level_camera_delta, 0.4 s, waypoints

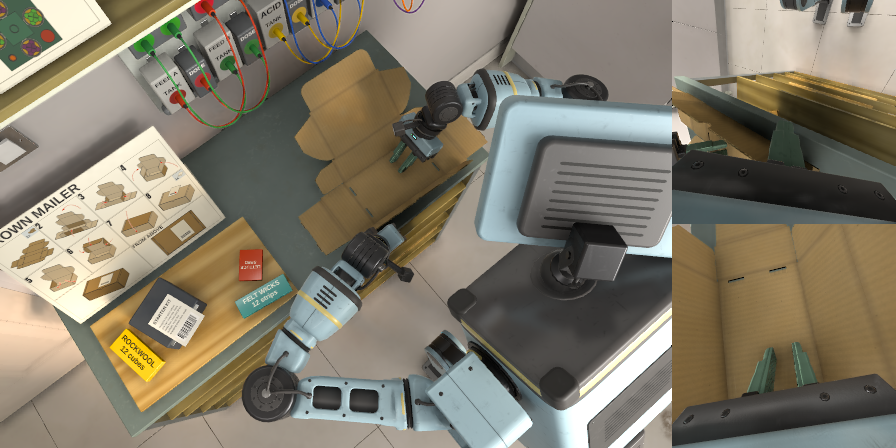R 108 1147 511, -42 86 -30, -60 0 80, 24. L 75 1130 301, 29 89 36, -73 45 -51, 0. Base. Camera 1165, -4 95 29, 100 4 0

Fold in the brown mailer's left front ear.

R501510499500499498501 L444493498506504471500
